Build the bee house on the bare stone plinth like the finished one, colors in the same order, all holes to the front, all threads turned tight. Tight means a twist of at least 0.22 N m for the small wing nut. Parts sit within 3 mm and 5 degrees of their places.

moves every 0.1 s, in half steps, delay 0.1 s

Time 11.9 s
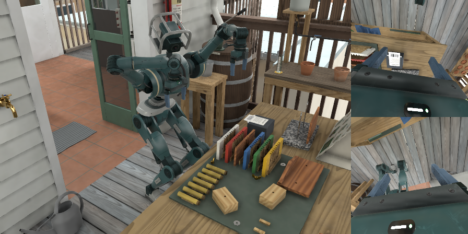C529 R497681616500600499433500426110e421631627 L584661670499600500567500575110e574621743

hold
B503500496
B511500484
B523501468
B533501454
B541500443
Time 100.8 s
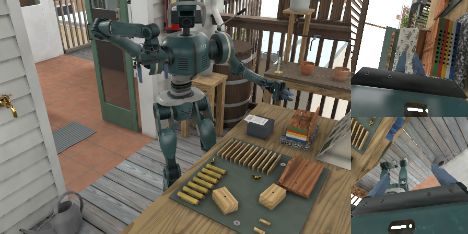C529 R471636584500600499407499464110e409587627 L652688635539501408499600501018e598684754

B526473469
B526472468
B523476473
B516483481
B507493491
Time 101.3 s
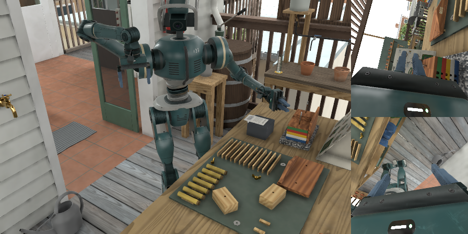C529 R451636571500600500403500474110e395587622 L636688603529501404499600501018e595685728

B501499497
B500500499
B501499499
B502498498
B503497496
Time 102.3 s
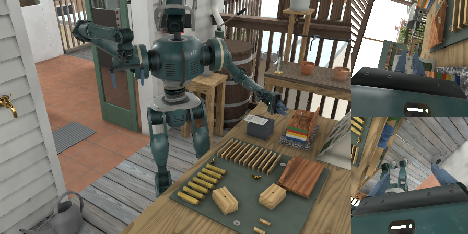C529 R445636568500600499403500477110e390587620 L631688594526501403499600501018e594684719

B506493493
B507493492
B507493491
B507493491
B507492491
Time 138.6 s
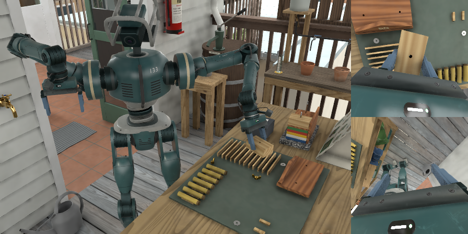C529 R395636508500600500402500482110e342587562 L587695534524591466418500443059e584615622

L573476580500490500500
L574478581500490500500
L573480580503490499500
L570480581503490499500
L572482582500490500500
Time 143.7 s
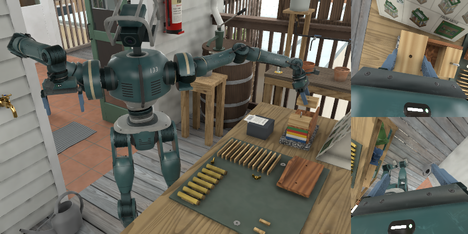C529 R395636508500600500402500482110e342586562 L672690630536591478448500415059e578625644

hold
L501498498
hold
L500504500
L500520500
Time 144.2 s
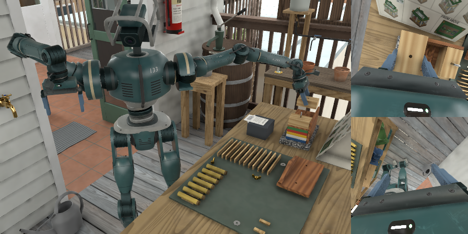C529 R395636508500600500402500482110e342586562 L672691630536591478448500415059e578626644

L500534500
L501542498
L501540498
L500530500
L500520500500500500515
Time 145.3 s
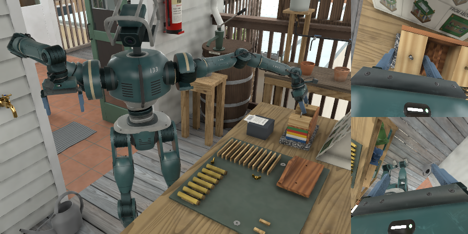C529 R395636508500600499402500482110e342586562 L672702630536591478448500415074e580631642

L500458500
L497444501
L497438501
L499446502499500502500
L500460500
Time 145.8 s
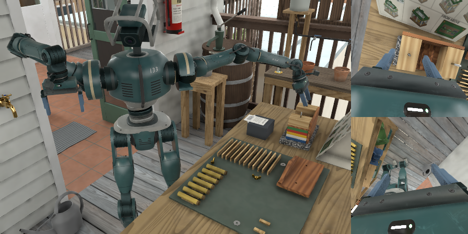C529 R395636508500600499402500482110e342586562 L672690630536591478448500415074e578626644

L501478498
hold
hold
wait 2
R500498500
R500490500e500490500 L500490500e498496504
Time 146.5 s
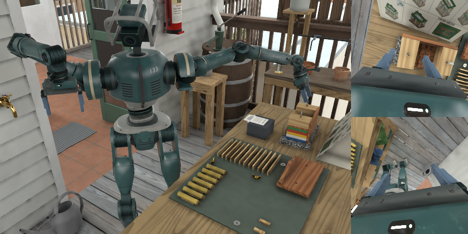C529 R395636508500600500402500482110e342586562 L672686630535591478448500415074e578623644

R500474500e500474500 L500474500e498480504
R500460500e500462500 L499460502e499464502
R500456500e500458500 L499456502e500458500
R500462500e500460500 L500462500e500460500
R500474500e498470499 L500476500e500470500
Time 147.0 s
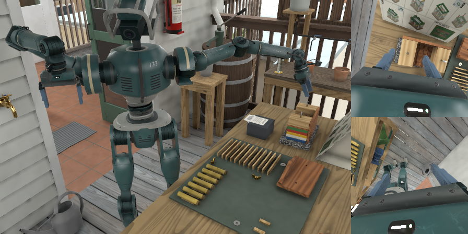C529 R395627508500600499402500482110e342579562 L672677630535591478448499415074e578617644

L501490498
hold
hold
hold
hold
B496503498
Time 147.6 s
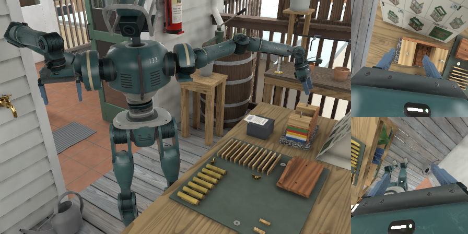C529 R395625508500600500402500482110e342576562 L672675630535591478448500415074e578613644

B489510494
L501502503 B480518489
B472524485
B466529483
B464533481
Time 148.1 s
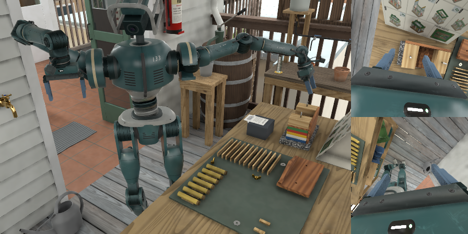C529 R397625518500600500401500485110e346576574 L677675632535591477446500416074e584613649

B464533480
B465531481
B470526484
B477521488
B486513492
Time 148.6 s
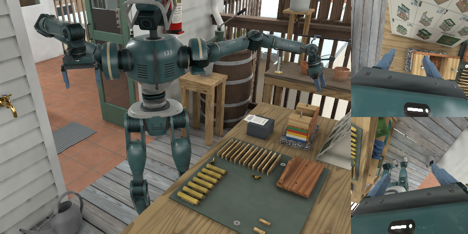C529 R405625544500600499400499492110e357576603 L692675639533591474440499420074e600613661

B494505497
hold
hold
hold
hold
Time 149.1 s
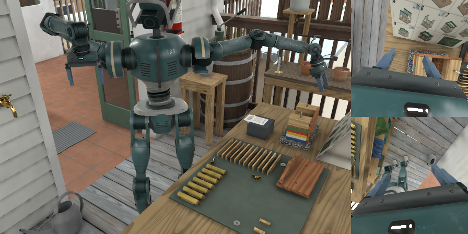C529 R406625549500600500400500493110e359576609 L695675639533591474439500421074e603613663

hold
hold
hold
L477506482503510499460
L452510465506522496460
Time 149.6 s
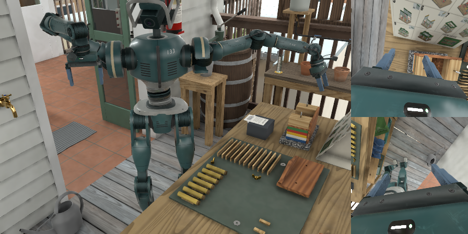C529 R406625549500600500400500493110e359576609 L694675639533591474438500421074e603613663

L430512449508530492460
L419514440508534492462
L414518436509536493500
L412518435509538493500
L412518435509538493500
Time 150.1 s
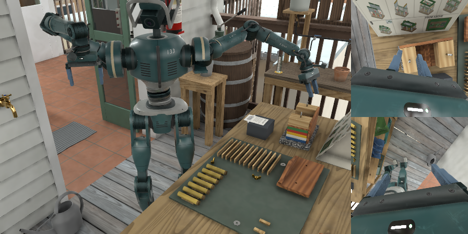C529 R406625549500600500400499493110e359575609 L675679624531591472418510443034e597603673

L414518436509538493500e490478504
L412520435509538495500
L414518436509538495500
L413518438509536493500
L412518437509538493500
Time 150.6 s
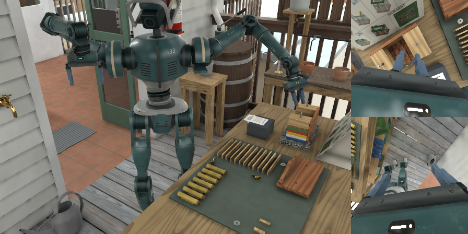C529 R406625549500600500400499493110e359575609 L651684607526592470405520476027e594596673

L415518438509538493500e509488473
L415518438509536493500e512496470
L416518437509536493500e517500466
L414520436509536493500e521510465
L415518438509536493500
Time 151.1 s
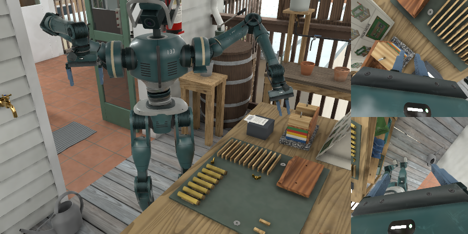C529 R406625549500600500400500493110e359576609 L628689590523593471405527512027e597592664

L413518438509538493500
L417518439509538493500
L413518438509538493500
L415518438509536493500
L413518438509536493500
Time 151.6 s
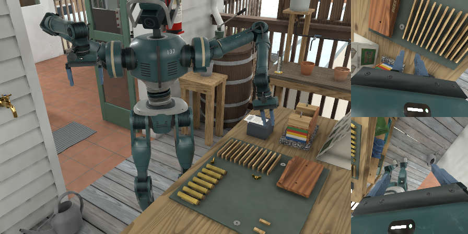C529 R406625549500600500400500493110e359576609 L605694574519594472417531547027e604601654

L417518439509536493500
L415518438509538493500
L415518438509536493500
L415518438509536493500
L418516437509536493500
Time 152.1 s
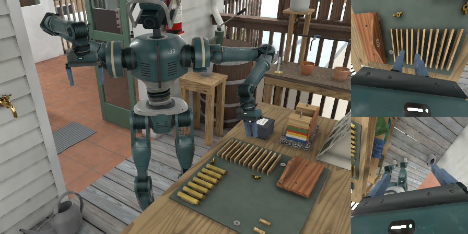C529 R406625549500600499400500493110e359576609 L581699557516595475440530574027e610625636

L416516437510536491500e474594407
L415518438508536492500
L415518438508538492500
L416518441509538493500
L413518438509538493500
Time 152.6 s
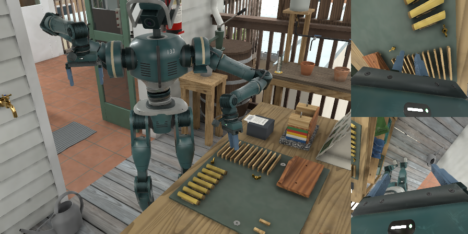C529 R406625549500600499400500493110e359575609 L559704540514596478472525593027e602649611

L415518438509536493500
L415518438509536493500
L415518438509536493500
L415518438509536493500
L415518438508538492500
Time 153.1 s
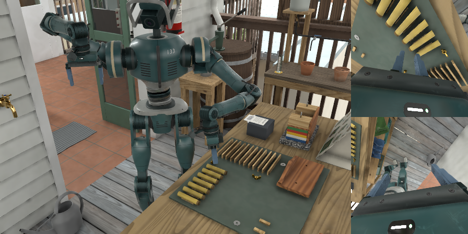C529 R406625549500600499400499493110e359575609 L536709524514598483506516598027e583658588

L417516439508538492500
L415516438509538493500
L417518439509536493500
L414518440509536493500
L422516443508534492500
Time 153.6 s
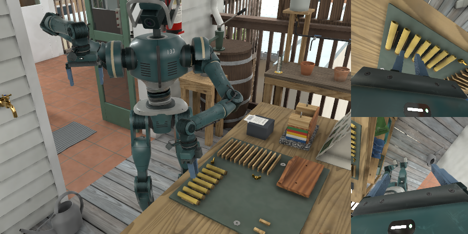C529 R406625549499600499400499493110e359575609 L513714507516598487541506591027e559657570

L434514451506530496500
L452510465503522497500
L475506481503512499500
L492502492
hold
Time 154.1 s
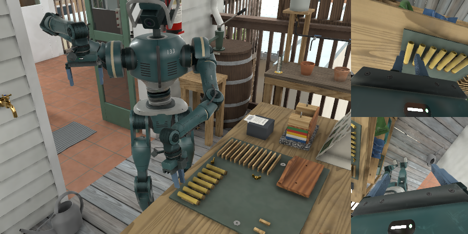C529 R406625549500600500400500493110e359575609 L500716498517598488559499581027e537653563

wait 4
L500502500
hold
hold
hold
L498520504
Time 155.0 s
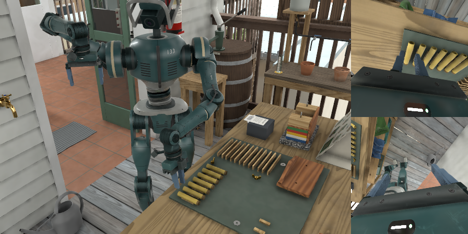C529 R406625549500600500400500493110e359576609 L500717498516598488559500581027e536653563

L498542506499500497500
L498550506
L497542503
L499540502
L500534500
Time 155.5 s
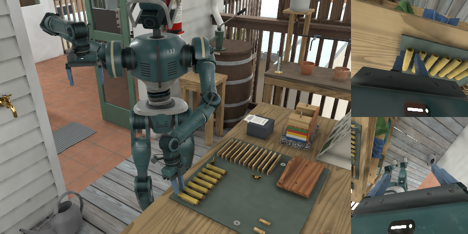C529 R406625549500600500400500493110e359576609 L499726499518598488559499581027e533656564

L498520499
L500506500
hold
L500500500500498500473
hold
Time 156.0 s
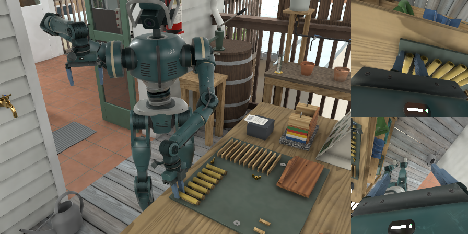C529 R406625549500600500400500493110e359576609 L499731499518598488559500581027e531658565

hold
hold
hold
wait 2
L500476500
L505450504
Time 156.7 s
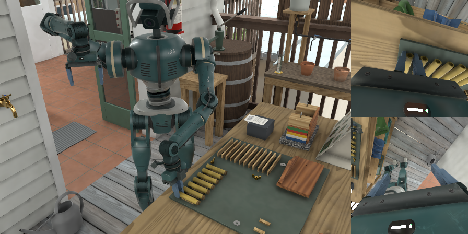C529 R406625549500600500400500493110e359576609 L499731499518598488558500582019e531658565

L526438520e563494500
L550442536e590502512
L572454552
L582466563
L587472567
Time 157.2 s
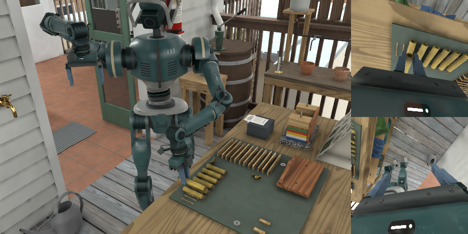C529 R406625549500600500400500493110e359575609 L508717505518598487558500581019e550656567

L585472566502498501500
L585472566
L587474567503498499500
L587476567
L586476569
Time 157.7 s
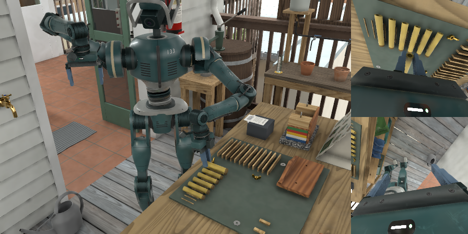C529 R406625549500600500400500493110e359575609 L531709523518598488557500582019e578654580

L584476568
L586476569502498501500
L586476569
L584478568
L584478568
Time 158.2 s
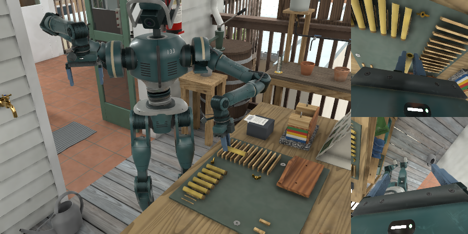C529 R406625549500600500400500493110e359575609 L555702541517598488556500583019e598646601

L584478568501498498500
L586478569
L584480570
L584480570
L582480567500498500500
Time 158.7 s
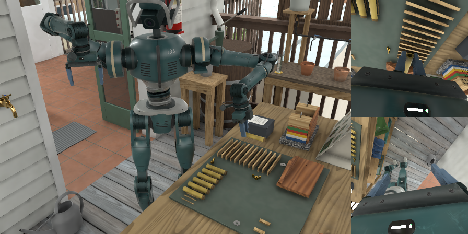C529 R406625549500600500400500493110e359575609 L578696560518598489556499583019e609630628

L584480570
L585482572
L584482570502498501500
L585482570
L585484572e465452572
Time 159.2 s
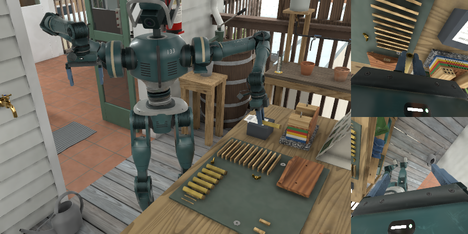C529 R406625549500600500400500493110e359575609 L600690578518598489555500584019e606610653

L585484572
L583484572
L583486572
L581488571501498498500
L581488571e476494536
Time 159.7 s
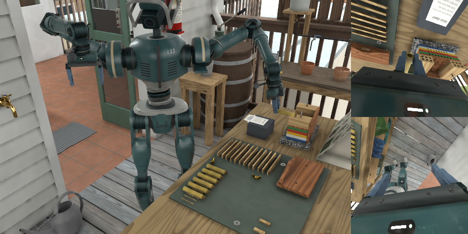C529 R406625549500600500400500493110e359576609 L623686598517598489554500584019e597599669

L581488571500498500500e482506532
L574494566
L555512549
L535530530
L516542513
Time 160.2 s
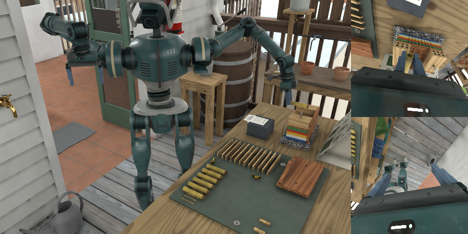C529 R406625549500600499400500493110e359575609 L643685615517598489553500585019e593600677

L505544504
L500528500
hold
hold
hold
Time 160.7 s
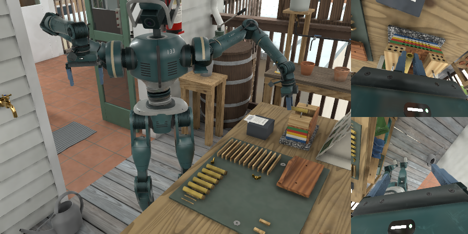C529 R406625549500600500400500493110e359575609 L645693617518598489553500585019e595602675

hold
L503524499
L503546499500498500500
L503550497
L503540497
L499532497
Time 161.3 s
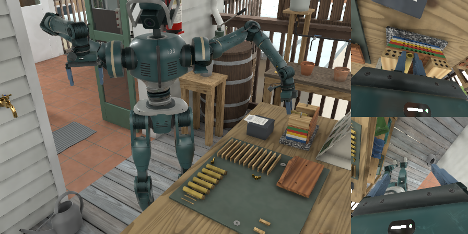C529 R406625549500600500400500493110e359575609 L645700617518598489552500585019e597604672

L498524499500500500510
L499512497
L500504500
L500500500
L497500501
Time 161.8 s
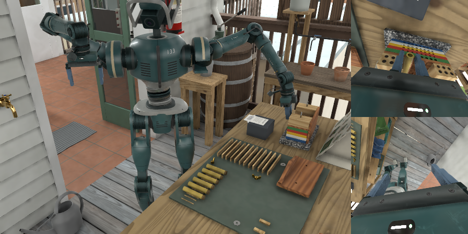C529 R406625549500600500400500493110e359575609 L645706616518598489552500585029e599606669

L483498510
L471496518e484488522
L477496514
hold
hold
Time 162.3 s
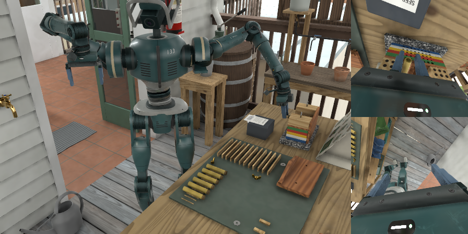C529 R406625549500600500400500493110e359576609 L641705619518598489552500585029e597604672

L500500500502500501471
hold
hold
hold
hold
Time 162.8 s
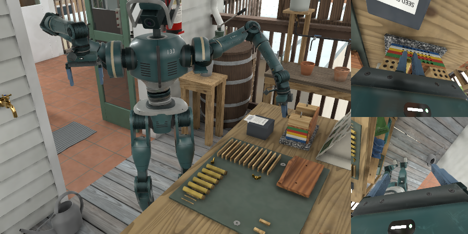C529 R406625549500600500400500493110e359576609 L641705619518598490552499585010e597604672

hold
L501500498
L511500494
L520500489
L524500484
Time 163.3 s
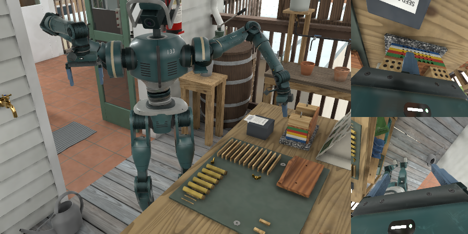C529 R406625549500600500400500493110e359576609 L641705619518598490552499585000e598604671

L523498486
L514498493
L505500498
hold
L500500500
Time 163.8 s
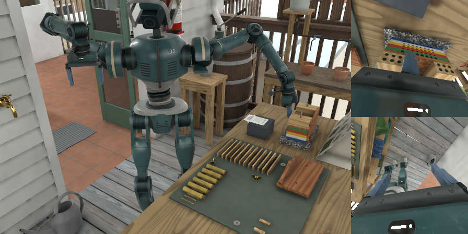C529 R406625549500600500400500493110e359576609 L646705616518598490552499585000e599606669

L499496502498498499527
L493474506
L485448509499498497500
L480420502498496499500
L476412494499490502500e470472531
L463442476497480503500e483482515
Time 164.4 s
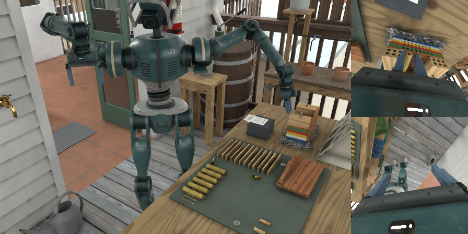C529 R406625549500600500400500493110e359576609 L643695617519598489550500587027e595601674

L450482459494470504500
L444506453494464504500
L440512451494462504500
L440514451493462506500
L442514452491464505500
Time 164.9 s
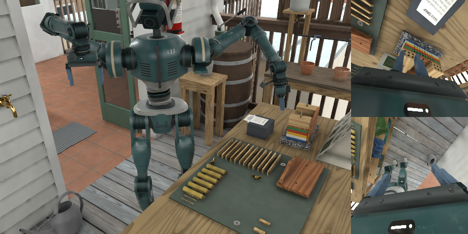C529 R406625549500600500400500493110e359576609 L630688607519598490525505597027e594598673

L440514451491464505500
L442514452493462506500e523522471
L442514452493462506500e525532471
L442514452494462504500e526532470
L442512452494462504500
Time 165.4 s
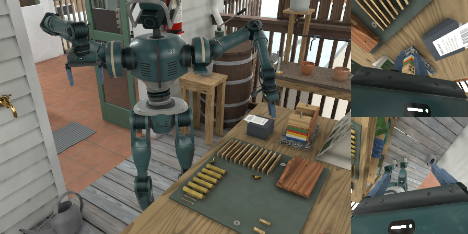C529 R406625549500600500400500493110e359575609 L614692594518598490491512599027e600602665

L442512452491464505500
L442514452491464505500
L444512453494462504500
L442512452494462504500
L440514451491462505500
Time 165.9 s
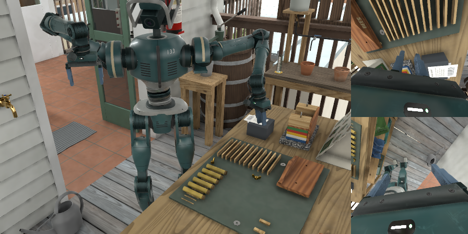C529 R406625549500600500400500493110e359576609 L599696581518598490458516589027e607612653

L440514451491462505500
L442512452493464506500
L442512452493464506500
L443514450494462504500
L444514453494462504500
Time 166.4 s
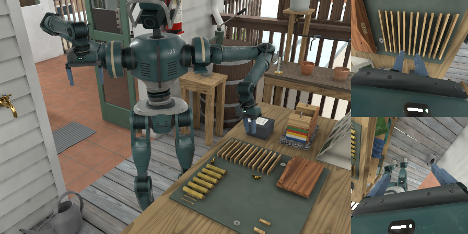C529 R406625549500600500400500493110e359576609 L583699568517598490429519568027e610625636

L442514452491462505500
L442512452491464505500
L442512452494464504500
L442512452494462504500
L442514452491462505500e470536431
